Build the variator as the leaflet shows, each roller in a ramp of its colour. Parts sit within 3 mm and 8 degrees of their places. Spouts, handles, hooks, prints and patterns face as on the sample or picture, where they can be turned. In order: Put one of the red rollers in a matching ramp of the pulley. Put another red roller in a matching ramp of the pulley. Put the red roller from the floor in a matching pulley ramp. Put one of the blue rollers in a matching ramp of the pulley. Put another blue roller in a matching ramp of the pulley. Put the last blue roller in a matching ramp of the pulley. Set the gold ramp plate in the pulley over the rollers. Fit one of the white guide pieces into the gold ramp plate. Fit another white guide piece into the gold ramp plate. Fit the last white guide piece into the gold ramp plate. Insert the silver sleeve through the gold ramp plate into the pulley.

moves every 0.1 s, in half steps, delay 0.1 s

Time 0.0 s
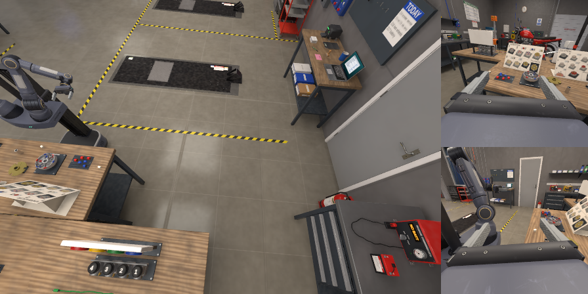C561 R035774448597507524524491403110e000730499 L187773502516507402401501484110e114725547

hold
B499502499
B497506496
B493512492
B489519489
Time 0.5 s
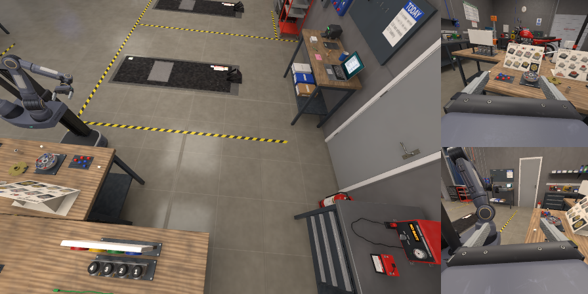C561 R036774449597507523523491403110e000730502 L189773501515507401401501485110e117725547

B486525485
B484531481
L502500501 B481537477
B478543474
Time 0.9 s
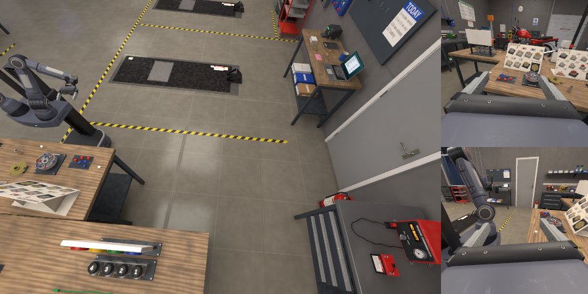C561 R043774455598507518519491402110e000730509 L198773500511507401401501489110e126725549

B475548471
B472552468
R503498502 B471554467
B469559464
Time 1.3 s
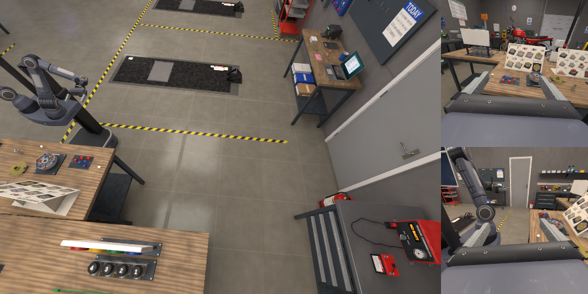C561 R058774465599507510511491401110e000730524 L216773497502507400400501498110e147725551

B469562463
B467565461
B466566460
B466566460
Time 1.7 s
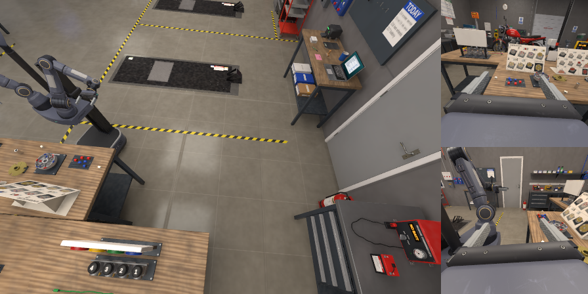C561 R079774475600507499500491400110e018730541 L239773490491507401400501509110e176725551

B466567459
B466567460
B466566460
B467565461
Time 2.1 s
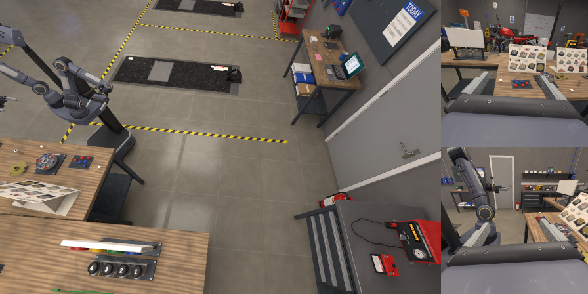C561 R101774484599507487488491401110e048730557 L262773479479507402402501521110e206725548

B469561462
B469560463
B471556466
B473551470
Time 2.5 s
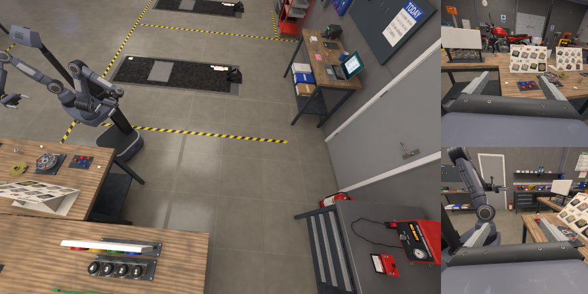C561 R123774490597507476477491403110e078730568 L282773468469507405405501531110e235725542

B475547471
B478541474
B482535478
B484531481
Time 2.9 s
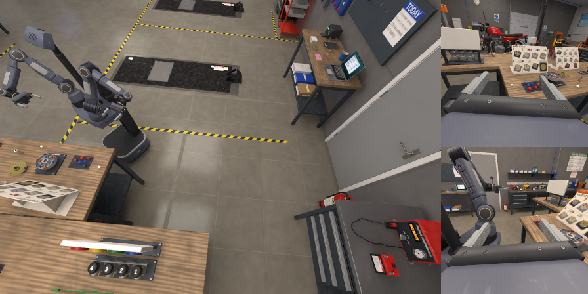C561 R140774493594507468469491406110e107730575 L297773457460507408408501540110e260725533

B487525485
B490518489
B493512493
B497505497
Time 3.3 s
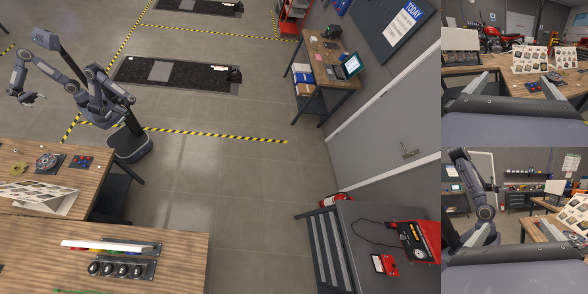C561 R147774493593507465465491407110e115730577 L303773452457507410410501543110e267725530

hold
hold
hold
hold
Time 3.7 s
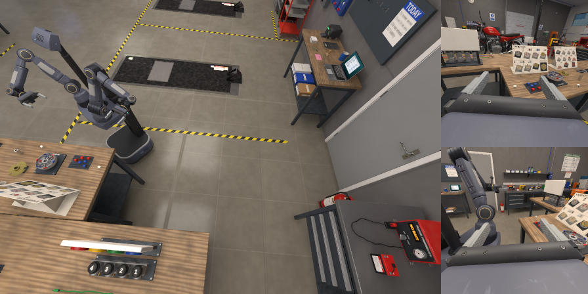C561 R147774494593507464465491407110e117730577 L303773451457507410410501543110e269725530

L469514479509496496460
L435530453517490492460
L417538440522488490460e426476488
L418534443521488492500
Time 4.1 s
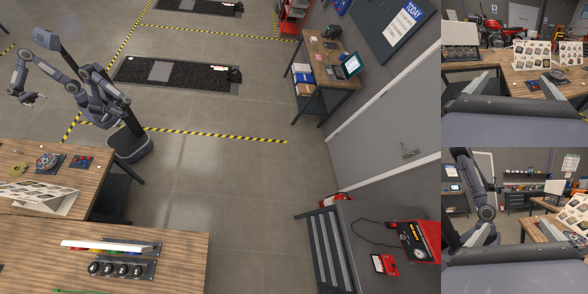C561 R147774493593507464465491407110e117730577 L292778443463518409407501538103e258721526

L418530446523490493460
L418532446523490493460
L419532444523488493460
L419534444523488493465
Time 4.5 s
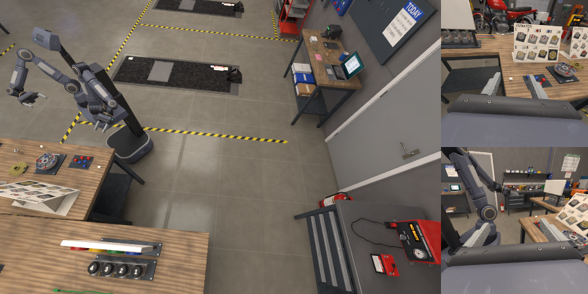C561 R148774494593507465465491407110e117730577 L277784433470533410405500532053e250721530

L421536445523488493500
L424538444523488493500
L425542445522488495500
L424548447522488495500
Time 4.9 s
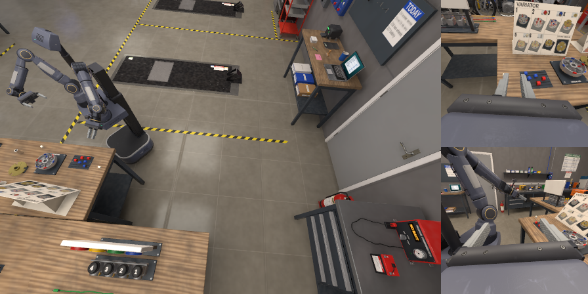C561 R147774494593507464465491407110e117730577 L259793420481551416403500523025e248720530

L426554448522488495500
L433554452521490496500
L450546463517492499500
L464538474513494498500
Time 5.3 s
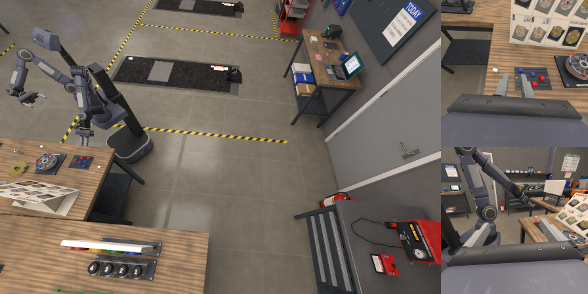C561 R147774493593507464465491407110e117730577 L245805410488564424401500515025e252718515

L472534481510494499500
L475532483510494499500e476496448
L477534484510494499500e466498449
L479538488510496499500e468500448
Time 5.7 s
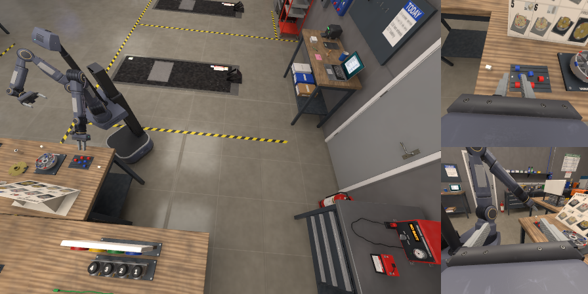C561 R148774493593507464465491407110e117730577 L241812406492569428401500511025e251718507

L481536489510496499500e476502450
L485536491510496499500e473502451
L485536491510496499500e472504453
L490526494e479504469
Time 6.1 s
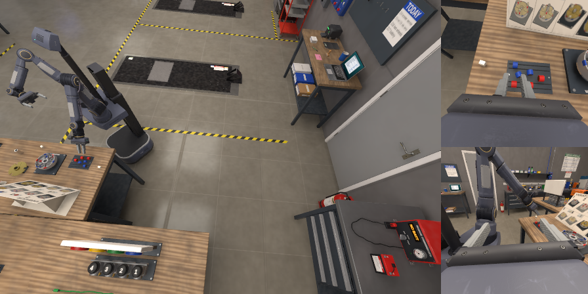C561 R147774493593507464465491407110e117730577 L237820403495574433400500508025e245718496

L497510501502500501500e491502488
Le497500498
hold
hold
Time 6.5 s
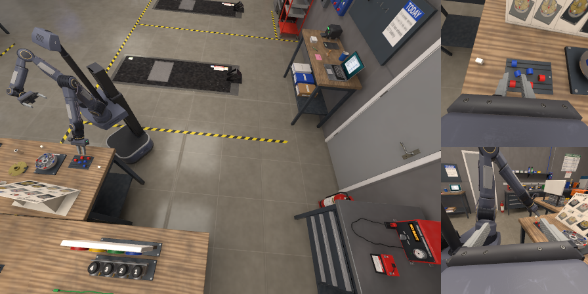C561 R147774493593507465465491407110e117730577 L236822403495575434400500507025e243719493

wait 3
L502498504
hold
hold
L502498501
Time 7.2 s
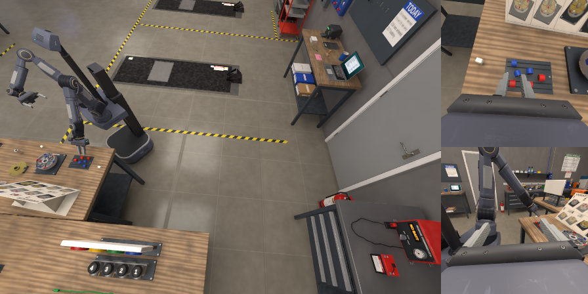C561 R147774493593507465465491407110e117730577 L236822403495575434400500507025e244719493

hold
hold
hold
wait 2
L507494497496498502500e585510495
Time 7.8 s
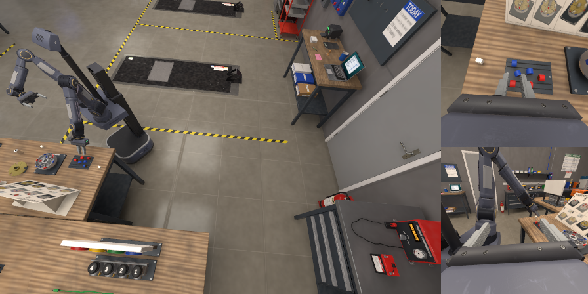C561 R147774493593507465465491407110e117730577 L236822403495575434400500507025e243719493

L505510496499498502500e668534471
L502534504504500500500e657550450
L500536500504500498500e600546451
L499526497e556536462
